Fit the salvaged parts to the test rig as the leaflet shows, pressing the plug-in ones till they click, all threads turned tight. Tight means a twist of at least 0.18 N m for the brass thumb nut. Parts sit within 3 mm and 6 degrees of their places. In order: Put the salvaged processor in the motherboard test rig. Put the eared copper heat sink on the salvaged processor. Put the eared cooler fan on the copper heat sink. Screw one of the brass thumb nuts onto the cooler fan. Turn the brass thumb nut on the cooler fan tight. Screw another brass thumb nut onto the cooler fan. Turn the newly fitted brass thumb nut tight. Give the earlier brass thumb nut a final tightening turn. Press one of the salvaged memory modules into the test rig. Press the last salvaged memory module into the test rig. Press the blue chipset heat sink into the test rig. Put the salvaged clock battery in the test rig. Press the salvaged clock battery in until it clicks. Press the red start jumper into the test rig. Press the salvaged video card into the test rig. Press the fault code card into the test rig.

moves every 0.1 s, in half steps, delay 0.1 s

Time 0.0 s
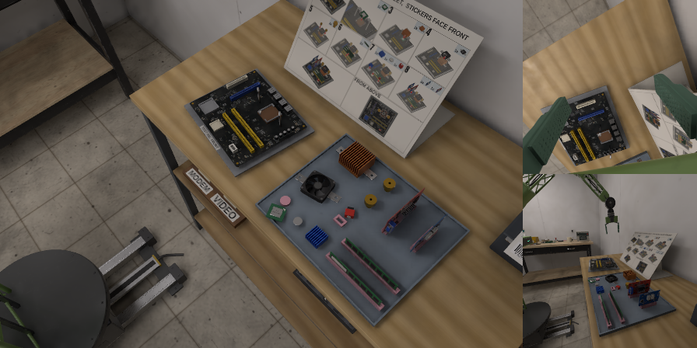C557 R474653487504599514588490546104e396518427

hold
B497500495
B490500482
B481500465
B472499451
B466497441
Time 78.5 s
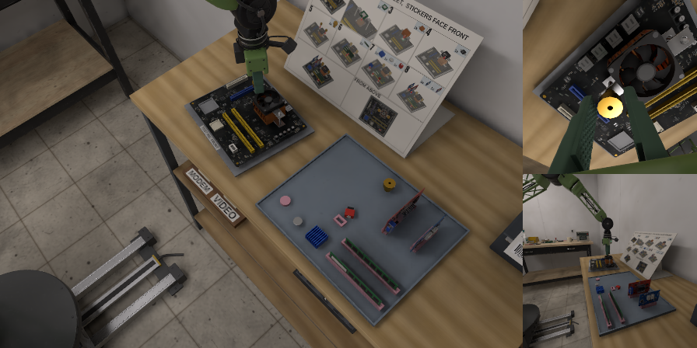C557 R482697437500600500514500401032e407554400

R500500500500500500468
hold
hold
hold
hold
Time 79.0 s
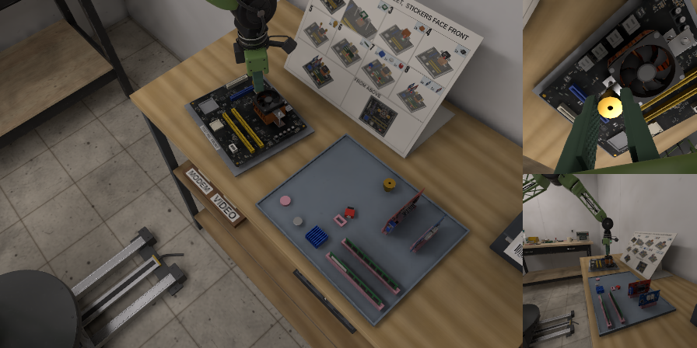C557 R482697437500600500514500401024e407554400

hold
R500500500500506500500
R500500500500534500500
R500500500500564500500
R500500500500576500500
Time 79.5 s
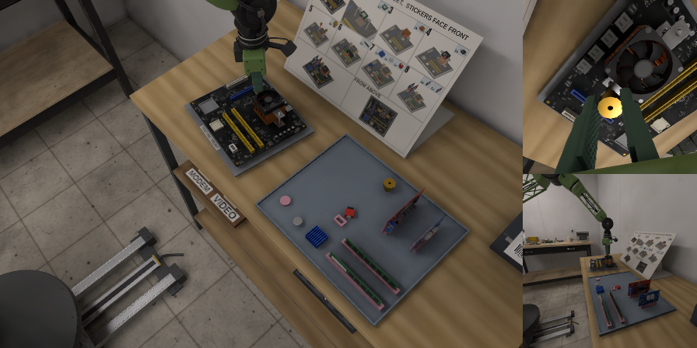C557 R482697437500600500488500401024e407554400

R500500500500578500500
R500500500500578500500
R500500500500578500500
R501500502500578500500
R501500502500580500500
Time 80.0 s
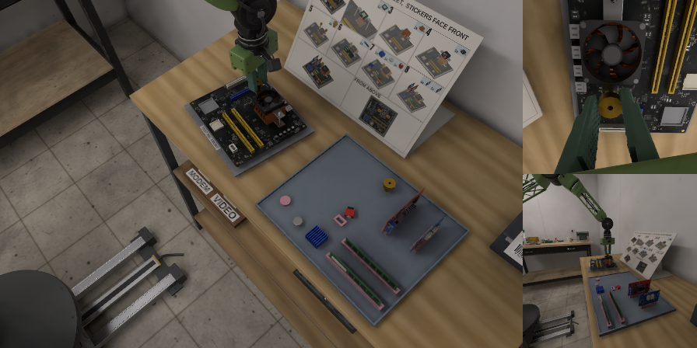C557 R482697437500600500423500436024e407554399

R501500502500580500500
R501500502500578500500
R502500503500578500500
R502500503499578498500
R502500503499578498500
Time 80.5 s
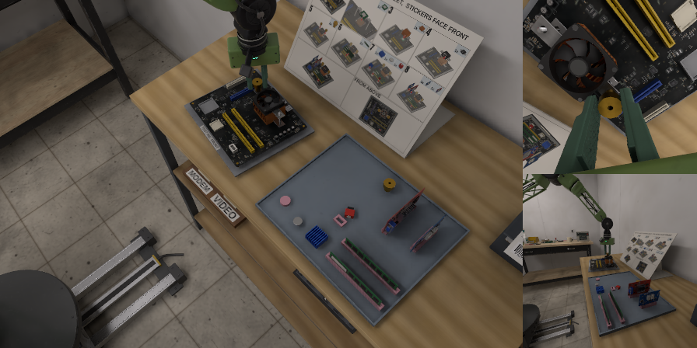C557 R481697437500600500400500507024e407554399

R502500503500580500500
R504500502502580499500
R505500504502578499500
R505500504502578499500
R505500504499578498500
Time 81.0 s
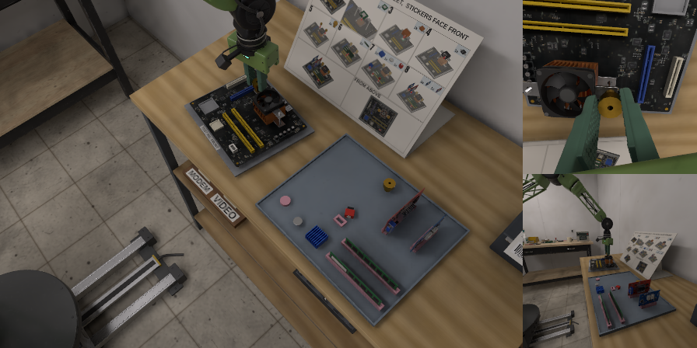C557 R481697437499600500433500574024e407554399

R506500503499578498500
R506500503501578497500
R505500501501580497500
R505500501501580497500
R507500500501578497500
